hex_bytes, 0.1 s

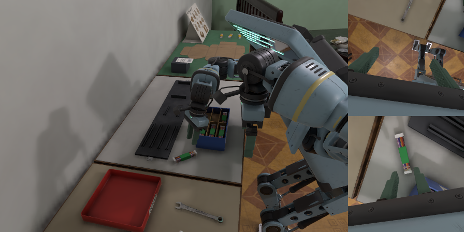R 46 687 856, -17 98 -8, -43 -1 91, 33. L 179 451 557, 0 100 0, 17 0 98, 110. Base. Camera 781, -2 55 83, 100 4 0

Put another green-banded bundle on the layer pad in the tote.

7CE7F7836800800800BC0800800800800800800000800800800
